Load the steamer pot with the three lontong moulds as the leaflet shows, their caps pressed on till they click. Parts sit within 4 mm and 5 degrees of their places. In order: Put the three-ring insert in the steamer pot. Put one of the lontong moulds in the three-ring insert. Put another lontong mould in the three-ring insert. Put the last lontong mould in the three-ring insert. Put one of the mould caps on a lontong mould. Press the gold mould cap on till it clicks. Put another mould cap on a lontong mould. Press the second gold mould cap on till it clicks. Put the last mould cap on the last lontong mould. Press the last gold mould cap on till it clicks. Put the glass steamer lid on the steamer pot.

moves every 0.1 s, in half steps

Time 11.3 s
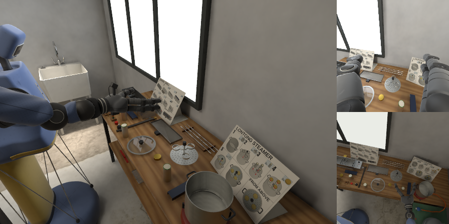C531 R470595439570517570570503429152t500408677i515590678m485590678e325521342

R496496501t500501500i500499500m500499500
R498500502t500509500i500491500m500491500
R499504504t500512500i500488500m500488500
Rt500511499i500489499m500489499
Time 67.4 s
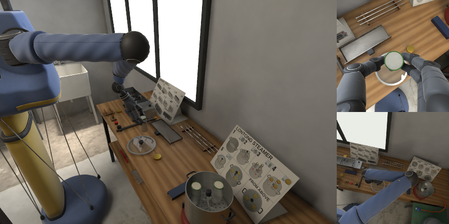C531 R456672513550586496491501400037t500470676i515529678m485530678e464541442

R561470403498526499500e465474381
R558470405498526499500e461480388
R560470405499528498500e456484390
R560470405501528498500e452488396
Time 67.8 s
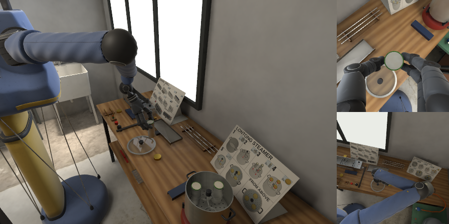C531 R472665488548586484468500405037t500470676i515529678m485530678e456535417

R561468403498526499500e451490401
R561468403498526499500e449494407
R561470403498526499500e450498418
R560470405499526498500e453500427
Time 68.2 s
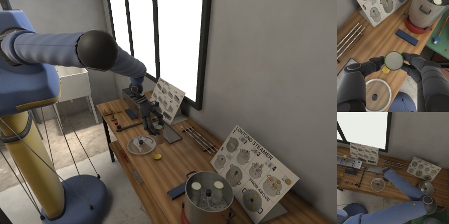C531 R485660469544587476452500412037t500470676i515529678m485530678e445533396

R561468403499528498500e455504434
R561468403498526499500e459502444
R561472403498526499500e461500450
R561468403499526498500e465500458
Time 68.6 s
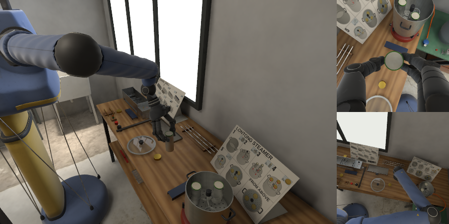C531 R501654444537587467433500425037t500470676i515529678m485530678e436533383

R561468403499526498500e474504469
R561468403498526499500e478504475
R561470403499526498500e484502483
R559474401499528498500
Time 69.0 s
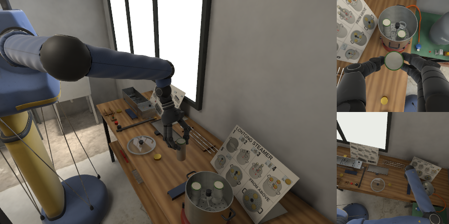C531 R515648421530587460420500441037t500470676i515529678m485530678e430533377

R558478398499528498500
R554484397498526499500
R553488395496526499500e505500506
R551492394497526497500e511500512
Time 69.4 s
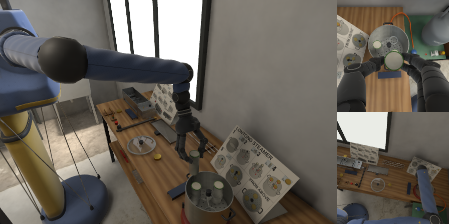C531 R528646397520587454409500459037t500470676i515529678m485530678e430533376

R551492394499526498500e518502518
R549496394499526498500
R548500397497524497500
R539522414496520499500
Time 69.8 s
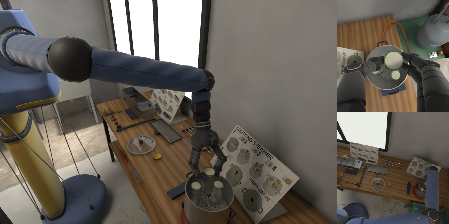C531 R539647374511587451403499478037t500470676i515529678m485530678e433534380

R531544438497516497500
R516564467
R502574492499500498500
R496562501
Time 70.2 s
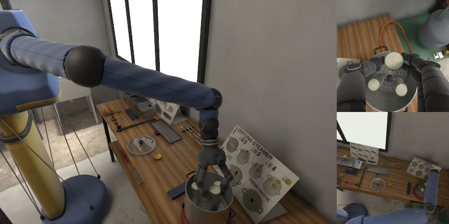C531 R542663367508586450401499483037t500470676i515529678m485530678e439541386

R497542503e516536517
R496520505e513528512
R496504505
hold
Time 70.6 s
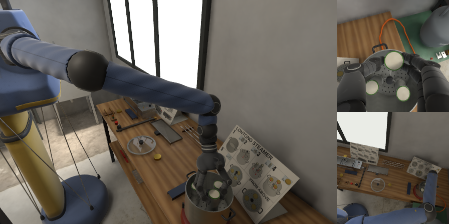C531 R543667367509586450401500483037t500470676i515529678m485530678e439544387

hold
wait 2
R497494503
R497492503
hold
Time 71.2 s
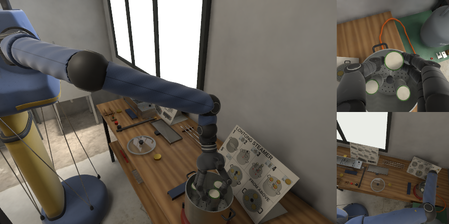C531 R543667367509586450402500483037t500470676i515529678m485530678e439544386

hold
hold
R493508502504500501500
R493524502508500502500
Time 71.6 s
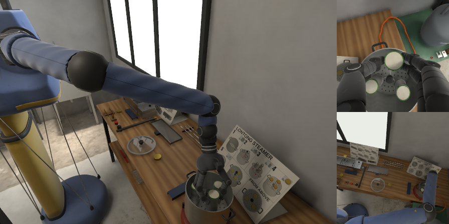C531 R542669367508587452402500483037t500470676i515529678m485530678e439545386

R494528500506500500500
R496528501
R498536501e515542519
R495546503e516548522
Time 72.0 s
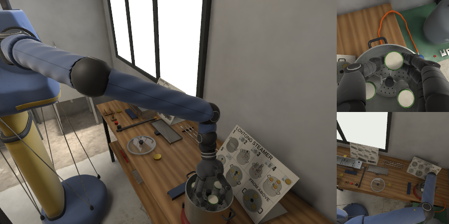C531 R543677368508588454402500483037t500470676i515529678m485530678e440550388

R494540500500500500500
R496524501
R496508501
hold
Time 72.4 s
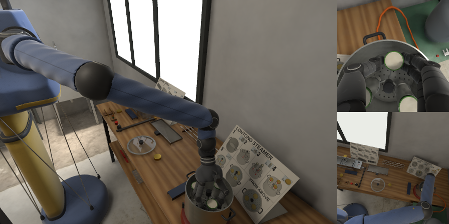C531 R542684367508588454402500483037t500470676i515529678m485530678e441554389

hold
hold
Rt500506499i500495499m500495500
Rt500502500i500498500m500498500
R498494501t500499500i500501500m500501500
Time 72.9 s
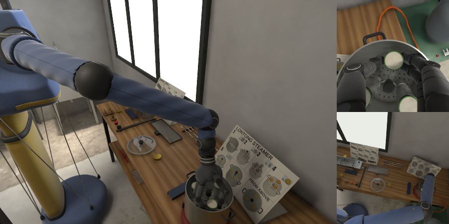C531 R542684367508588454402500483038t500469677i515530678m485530678e441554389

Rt500498500i500502500m500502500
R496494499t500498500i500503500m500503500
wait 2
Rt500499500i500501500
R497490503t500496500i500504500m500503500
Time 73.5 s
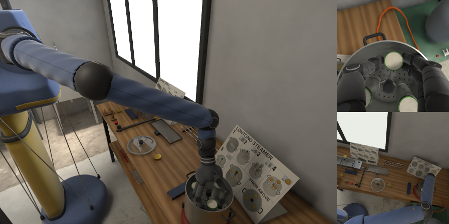C531 R542683367508588454402500483043t500467677i515533678m485533678e441553389

R497466503t500488500i500511500m500511500
R495436503i500511500
R487408515502502501500t500492500
R478398537502506499500
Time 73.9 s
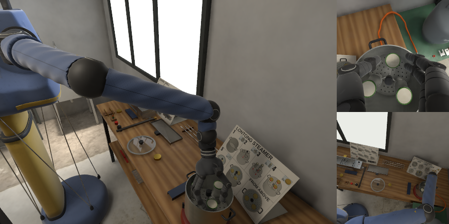C531 R542671369508589454401500483064t500456677i515543678m485543678e438548384

R462432578502512499500
R446476615504518499500t500499500
R441498631504520499500
R439504632506520500500
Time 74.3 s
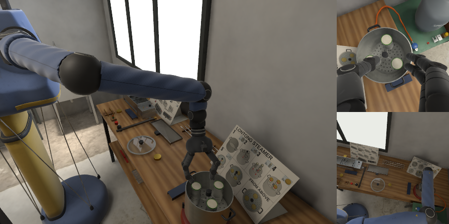C531 R531663390506590456400504494067t500455677i515544678m485544678e436545383

R437504631507520498500
R434504628507520498500
R429506629506518500500
R429508629506518500500e539464556
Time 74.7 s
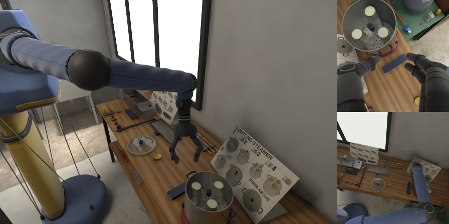C531 R517664418503591459401507508067t500455677i515544678m485544678e440543388

R428514627508520500500e536474553
R427516624508520500500e537476557
R424520621509520498500e534486554
R423518623507520498500e532502554
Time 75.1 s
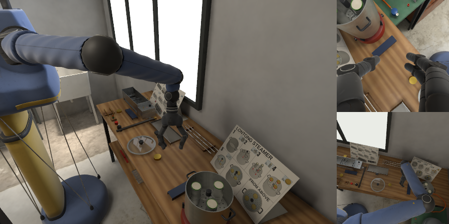C531 R502668446500593464403509523067t500455677i515544678m485544678e448536399

R422520620506520500500e535500563
R421520622508518500500e535490565
R421520622509518499500e533500569
R422522620507520498500e531516564
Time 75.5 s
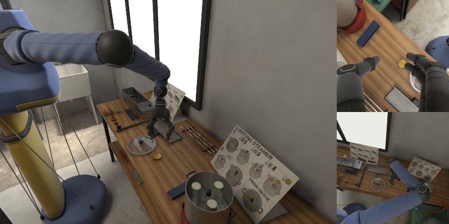C531 R485673472498595468407510536067t500455677i515544678m485544678e455535414

R422520620509520498500e530522568
R421520622509518498500
R421522622507518498500
R422522620507520498500e526530579
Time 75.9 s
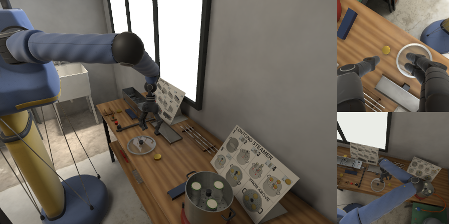C531 R468678498497596473414511550067t500455677i515544678m485544678e462540430

R423520623509520498500e523526582
R421520622509518498500
R422518620507518498500
R420520620507518498500e515540594
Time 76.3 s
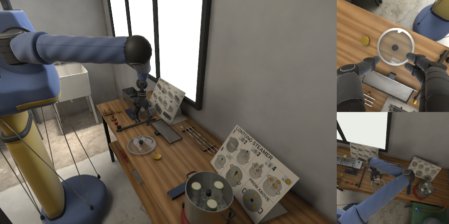C531 R452682525496598478422510562067t500455677i515544678m485544678e466546451

R422522620507518498500e510538597
R424520621507518498500e506538598
R424518619507518498500e501538601
R422522619507518496500e496544595
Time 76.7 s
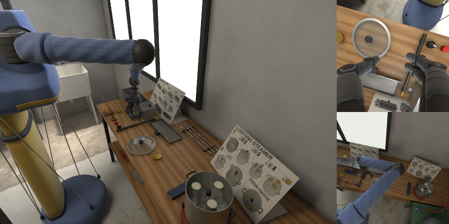C531 R435687551495598483432509573067t500455677i515544678m485544678e467554475

R424518619509518497500e490540601
R424520619507518496500e486540602
R422520619507518496500e479546604
R425518617507518496500e476538599
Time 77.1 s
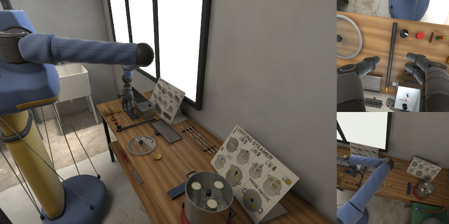C531 R418692578496599489443507582067t500455677i515544678m485544678e464563500

R425520617507518496500e469540603
R427520618507518496500e462542604
R424520619507518496500e457540602
R424518619507518496500e450538602
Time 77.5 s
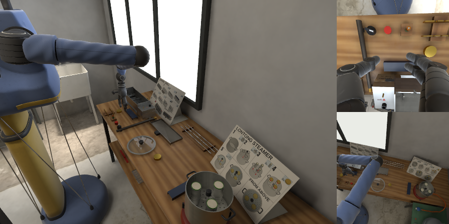C531 R404697601497600493454505589067t500455677i515544678m485544678e455572525

R425518617507518496500e444536600
R428524614507518496500e439540597
R437540598507516496500e442542581
R452554575507512496500
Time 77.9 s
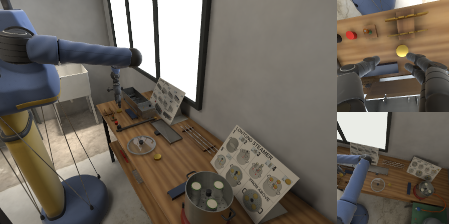C531 R387702627499600497467502594067t500455677i515544678m485544678e441580547

R473554542
R492546512
R501526498
hold
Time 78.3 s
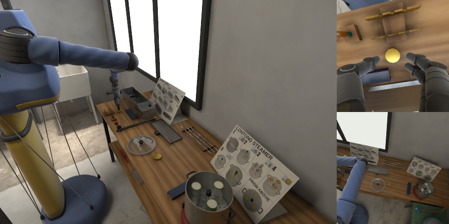C531 R383714635500600499471500596067t500455677i515544678m485544678e435587551

hold
R498500499
Rt500504500i500496500m500496500
R499508498t500505500i500495500m500495500
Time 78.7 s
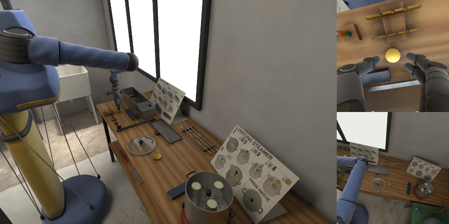C531 R383714635500600500471500596066t500455677i515544678m485543678e436587551

R497518495t500505500i500495500m500495500
R497526497t500505500i500495500m500495500
R497528497t500505500i500494500m500495500
R498526499t500505500i500494500m500495500
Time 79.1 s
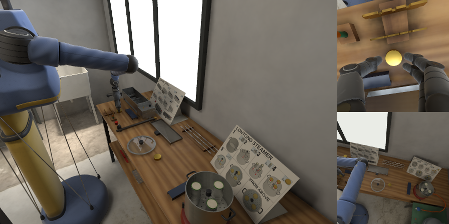C531 R383720634500600500471500596053t500461677i515537678m485537678e435591550

R498522499t500505500i500494500m500495500
R498516499t500505500i500494500m500495500
R498510499t500505500i500494500m500495500
R498506499t500501500i500499500m500495500
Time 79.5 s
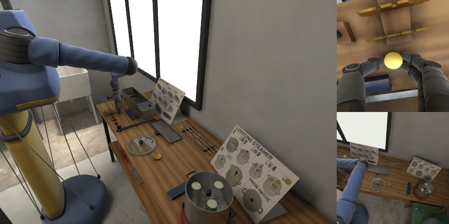C531 R383724634500600500471500596043t500466677i515532679m485532678e434593550

R498504499t500505499i500496499m500497499
Rt500510497i500492498m500494498
Rt500515496i500489497m500490497
hold
Ri500489497
R498498499
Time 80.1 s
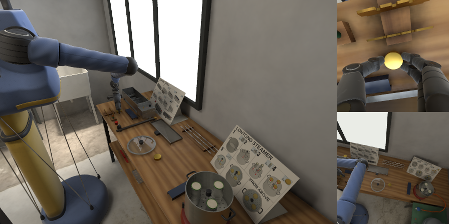C531 R383724634500600500471500596041t500467676i515531678m485531678e433594550

R499474498e508480502
R505444491
R525434458500498500500
R545440422500496500500
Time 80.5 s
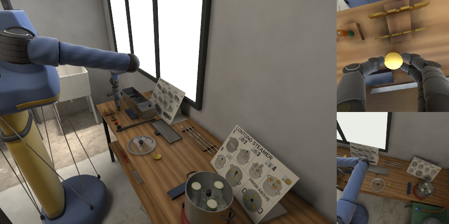C531 R385714630500600500470500595041t500468676i515530678m485531678e439587546

R560454399498496499500e566462407
R567464391498496501500e564460398
R565470388498494501500e561464389
R567470389498494499500e554466385
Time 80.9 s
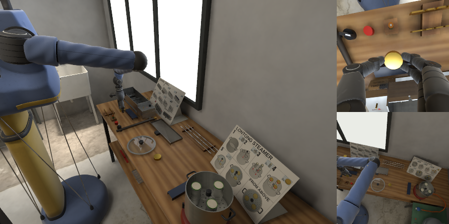C531 R400706607500600501466500594041t500468676i515530678m485531678e454578524

R565472390498494501500e548462383
R565472390498494501500
R564470392
R567468391498496499500e528462373
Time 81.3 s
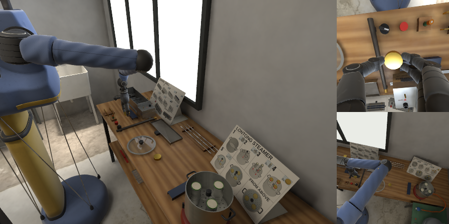C531 R415700582500600501463500593040t500468676i515530678m485531678e463570497

R565470390498494499500e522458373
R566470393498494499500e514460371
R564470392498494501500e507462368
R566470393e499464366
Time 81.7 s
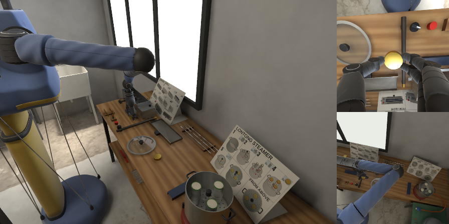C531 R431693557500600500458500591040t500468676i515530678m485531678e467561468

R564470392498496499500e491468365
R566468393498494499500e484466368
R564470392498494499500e478464374
R564472392498494499500e471470376
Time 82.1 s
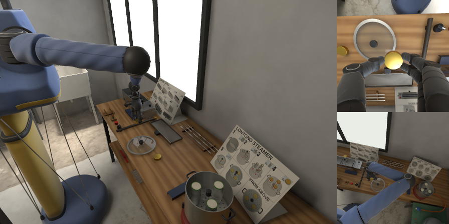C531 R446687533500600500455500589040t500468676i515530678m485531678e464553438

R566468394500494500500e463472382
R566468393498496499500e459474387
R567470391498496499500e455478394
R564470392498494499500e452480398
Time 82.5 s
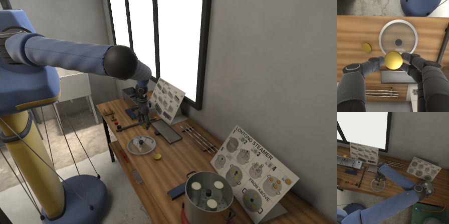C531 R462680508500600500451500587040t500468676i515530678m485531678e455547412

R564468394498494499500e451480408
R566468393498496499500e450482416
R566470393498496499500e449488420
R566468393499494498500e450492430
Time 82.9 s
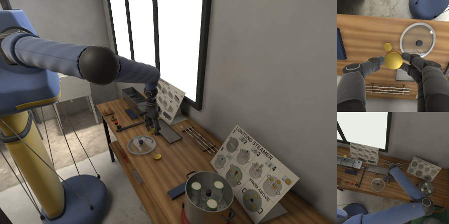C531 R477674484500600500448499585040t500468676i515530678m485531678e443543392

R564468392499494498500e452490437
R564468392498496499500
R566468393498496499500
R566470393498494499500
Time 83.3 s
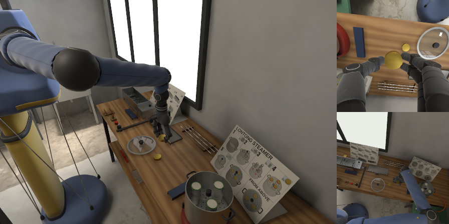C531 R490668463500600501444499583040t500468676i515530678m485531678e433541379

R566468393499494498500e473494473
R566468393499496498500
R566468393499496498500
R566470394498494499500
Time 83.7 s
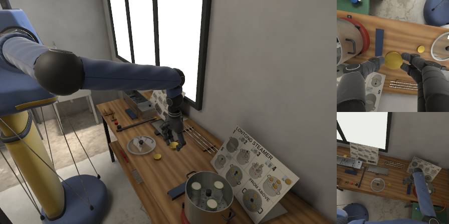C531 R508661435500600501441499580040t500468676i515530678m485531678e426541372

R572472394496494499500e505492506
R580476401497496497500e518490518
R591480408497496497500e535496536
R595488414496494499500e551496553
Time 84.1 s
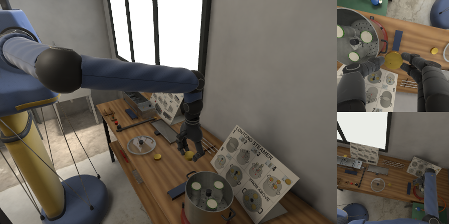C531 R526657412499600501437499578040t500468676i515530678m485531678e429539374

R597494423496494499500e564498572
R600494426497496497500e572504587
R591496436497496497500
R578502444497496497500
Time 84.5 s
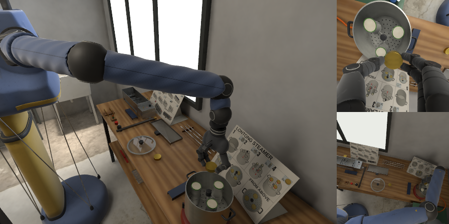C531 R548657395499600501434498576040t500468676i515530678m485531678e442539391

R551514463497496497500e559530589
R524528484e538530562
R507522496e522528538
Re514522523
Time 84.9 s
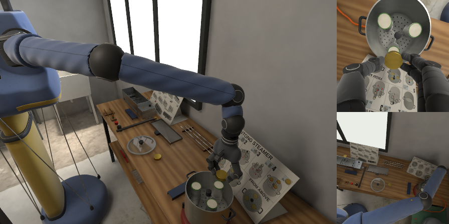C531 R556662389499600501433499574040t500468676i515530678m485531678e449543402

hold
hold
hold
hold
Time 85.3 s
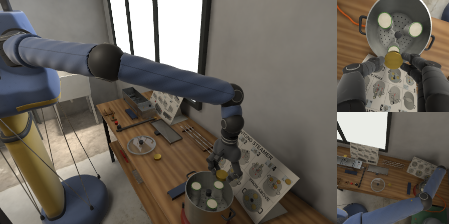C531 R556662390500600500433500574040t500468676i515530678m485531678e449543401

hold
R493498502
hold
hold
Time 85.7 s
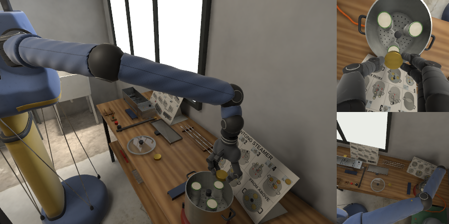C531 R556662390500600500433500574040t500468676i515530678m485531678e449543401

hold
R490518497
R485540493e508550515
R485546493
